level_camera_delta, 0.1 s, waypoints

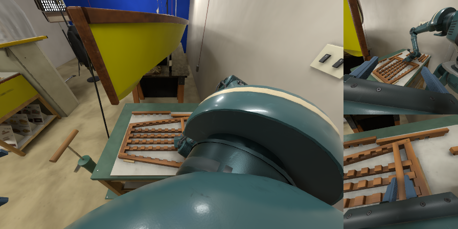R 73 562 405, 5 62 78, 100 -8 0, 19. L -391 277 91, 78 7 62, 60 21 -77, 110. Base. Head -53 43. Camera 612, 0 69 73, 100 0 0

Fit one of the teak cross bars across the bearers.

R500505500500500506481 E502500
